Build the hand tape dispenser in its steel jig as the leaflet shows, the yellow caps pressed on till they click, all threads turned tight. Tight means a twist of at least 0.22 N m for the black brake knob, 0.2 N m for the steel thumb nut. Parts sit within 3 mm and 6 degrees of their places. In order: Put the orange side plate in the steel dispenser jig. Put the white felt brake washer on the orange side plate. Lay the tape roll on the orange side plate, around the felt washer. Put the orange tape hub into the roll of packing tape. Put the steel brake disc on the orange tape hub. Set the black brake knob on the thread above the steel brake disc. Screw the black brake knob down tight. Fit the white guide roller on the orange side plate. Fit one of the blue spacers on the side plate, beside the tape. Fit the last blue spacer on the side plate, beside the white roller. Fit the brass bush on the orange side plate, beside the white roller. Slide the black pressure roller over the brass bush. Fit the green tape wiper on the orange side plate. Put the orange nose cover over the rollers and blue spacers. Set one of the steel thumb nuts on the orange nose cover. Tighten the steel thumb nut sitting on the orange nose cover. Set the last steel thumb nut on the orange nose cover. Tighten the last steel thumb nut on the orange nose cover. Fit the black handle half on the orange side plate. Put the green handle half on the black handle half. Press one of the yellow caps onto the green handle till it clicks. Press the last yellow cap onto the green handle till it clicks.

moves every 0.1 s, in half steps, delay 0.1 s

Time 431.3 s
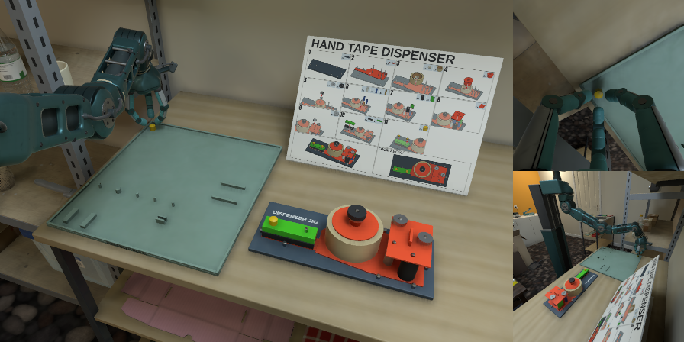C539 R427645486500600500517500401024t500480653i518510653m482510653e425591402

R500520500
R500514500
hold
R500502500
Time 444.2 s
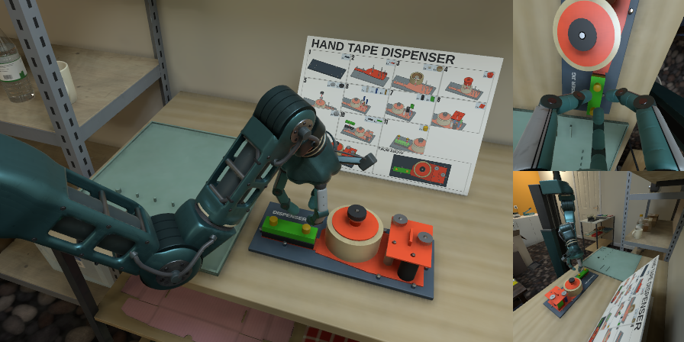C539 R521628381503600501435503424033t500476652i522512652m478513652e465618348

R469456484507500489500
R473464485505500491500t500499500m499500500
R479474489504500492500
R484482492502500493500
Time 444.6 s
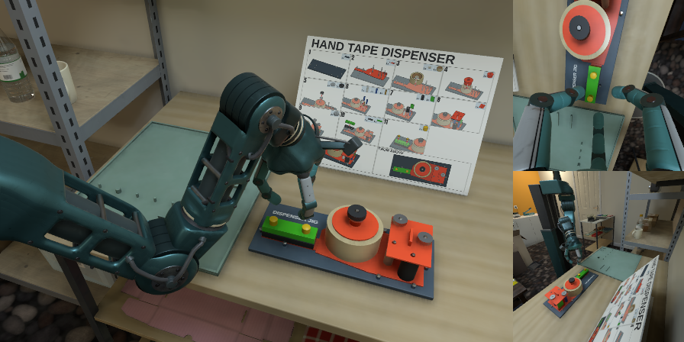C539 R515619378511599506436512424048t500467653i528516653m472516652e464619347

R491490495
hold
R500498500
hold
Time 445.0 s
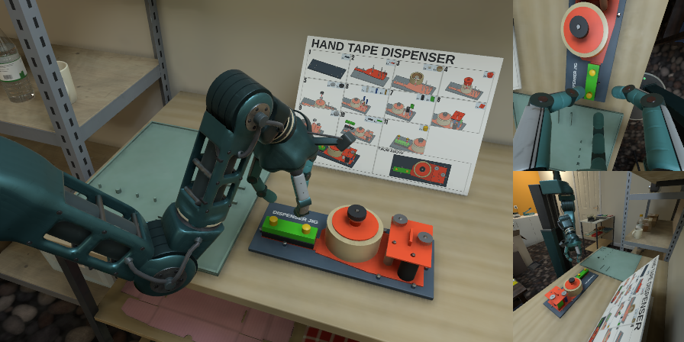C539 R514617377513599507436514424048t500468652i528516653m472516652e464619347

hold
hold
hold
hold
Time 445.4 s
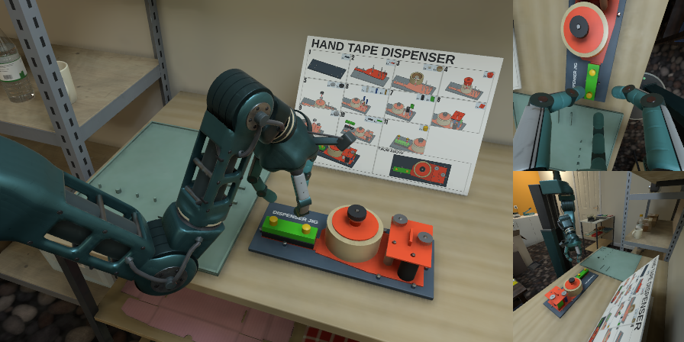C539 R514617377513599507436514424048t500468652i528516653m472516652e464619347

hold
hold
hold
hold
